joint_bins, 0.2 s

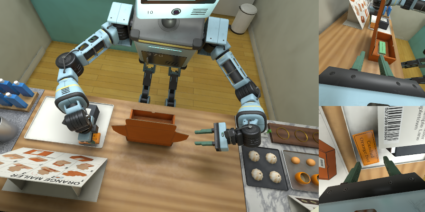R joints 109 39 -78 72 -95 96 -65, 604 -292 54, -8 4 -100, -99 -13 8, 65. L joints 93 43 -44 76 -61 82 -61, 595 199 190, 0 -88 -48, -100 -1 2, 40. Torso joints 379. Base. Camera 874 2 898, -50 1 -86, -12 99 8

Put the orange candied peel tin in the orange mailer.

123 127 127 126 126 122 127 151 128 128 128 127 128 128 128 93 128 128 128 128
